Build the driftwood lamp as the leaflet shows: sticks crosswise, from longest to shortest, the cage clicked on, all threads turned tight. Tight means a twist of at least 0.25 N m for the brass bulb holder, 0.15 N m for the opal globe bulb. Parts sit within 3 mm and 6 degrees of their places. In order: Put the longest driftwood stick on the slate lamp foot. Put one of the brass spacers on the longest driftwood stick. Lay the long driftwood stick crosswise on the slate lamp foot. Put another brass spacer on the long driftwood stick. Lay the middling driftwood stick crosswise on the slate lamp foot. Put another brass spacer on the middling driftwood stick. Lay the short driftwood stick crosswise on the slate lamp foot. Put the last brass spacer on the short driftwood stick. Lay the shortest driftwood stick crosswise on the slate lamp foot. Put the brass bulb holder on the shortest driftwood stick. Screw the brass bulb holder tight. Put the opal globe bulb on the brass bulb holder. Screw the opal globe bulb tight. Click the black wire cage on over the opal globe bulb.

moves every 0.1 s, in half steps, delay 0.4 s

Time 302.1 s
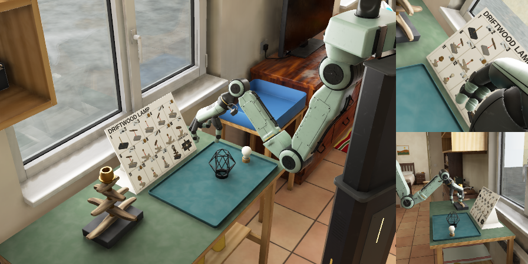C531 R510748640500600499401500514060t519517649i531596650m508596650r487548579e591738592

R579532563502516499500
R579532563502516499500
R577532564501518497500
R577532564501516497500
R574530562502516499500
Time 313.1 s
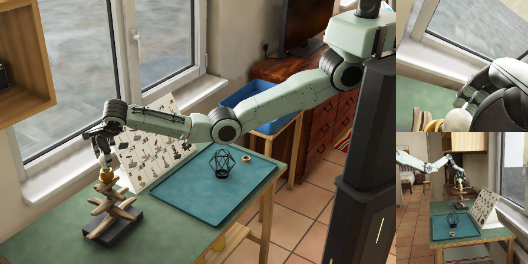C531 R419720566500600499450500587041t519524649i531584650m507584650r487552567e520682556

R500500500498422501500t501501500m501501500r500498506
R501500502498424501500m501501500r500499506
R500498500497424499500t501501500r500499507
R500500500497424499500m500501500r500499506
R500498500498426501500r500499505
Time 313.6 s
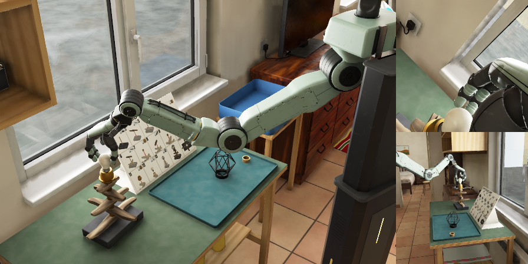C531 R419720566501600500409500541047t518522649i531588650m507588650r487551568e527696564

R500498500498426501500
R500498500497430499500
R501498502497438499500
R500498500497444499500t500501500
R500498500497452499500t500505500i500497500m500496500
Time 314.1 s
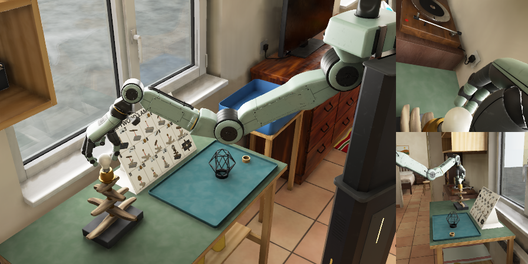C531 R419721565500600501404501470047t519523649i531589650m508589650r487549579e526695575

R500496500498460501500i500496500m500495500
R503498501500476500500t500501500i500496500m500495500
R500498500500492500500t500499500i500496500m500495500
Ri500499500m500499500
Rt500505499m500499499
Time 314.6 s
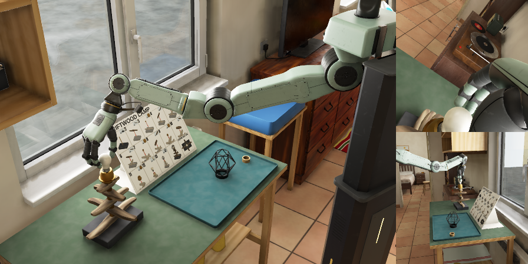C531 R419721565501600501439501421044t519525649i531587650m508587650r487549579e518678582

Rt501511498i499498499m500498499r500500497
R501500502500510500500t500508499i499499500m500499500r500500496
R500500500500524500500i499498500m500498500
R500500500500538500500t500506499i500497500m500497499r500500497
R500500500500548500500t501507499i500496499r500500497
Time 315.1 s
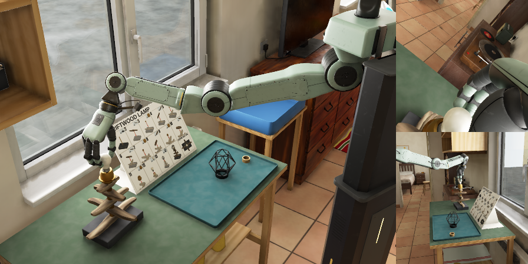C531 R419720565500600501445501416040t520525649i531585650m508584649r487549579e516672583

R500500500500552500500t501509499m500496499r500500497
R499500498500558500500t501510498i499496499m500496499r500501497
R500500500500566500500t501511498i499496499r500501497
R500500500500572500500r500501497
R499500498502574499500r500501497
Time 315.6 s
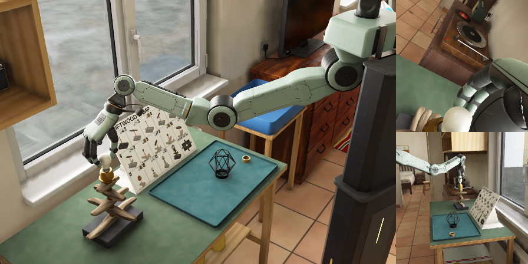C531 R419720566501600500421501438038t519527649i531584650m508584649r487549574e521685581

R499502498503574501500
R497500499503576501500
R497500499502576499500r500501499
R497502499502576499500
R498500501502576499500
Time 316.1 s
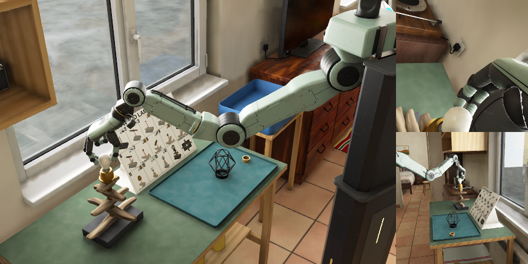C531 R419720566501600499400501492037t519527649i531584650m508583650r487550569e527697573

R498500501503572498500
R498500501503566498500
R498500501502560499500t503511498
R498500501502552499500t501505500i500498500m500498500
R497500502502544499500t501500500i500501500m501500500
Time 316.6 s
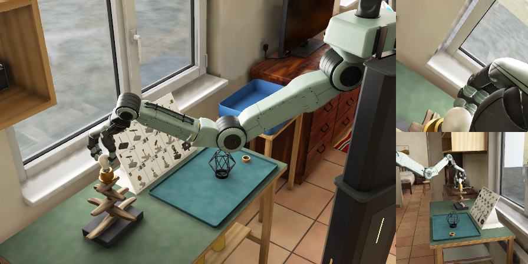C531 R419721566500600498425501566037t518527649i531584649m508583649r487551568e526694561

R497500502502518499500t501500500m500501500
R498502501502486499500t501500500i500502500
R500502500500464500500t501500500i500502500m500502500
R501502502499452498500t501499500i500502500m500502500
R501502502501446497500t501498500i500503500m500503500
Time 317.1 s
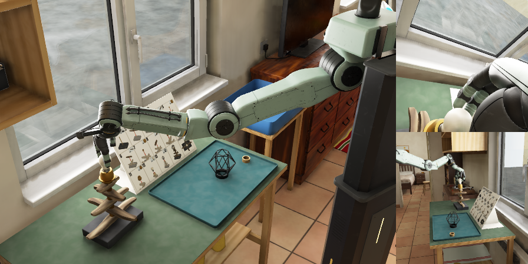C531 R419721566499600499463501593039t517525649i531583649m508583650r487551568e518676555

R501502502500440500500t500498499i500501500
R501502502500432500500
R503500501500426500500
R501500502500422500500i500501500m500502500r500498505
R500502500499422498500t501501500r500497508
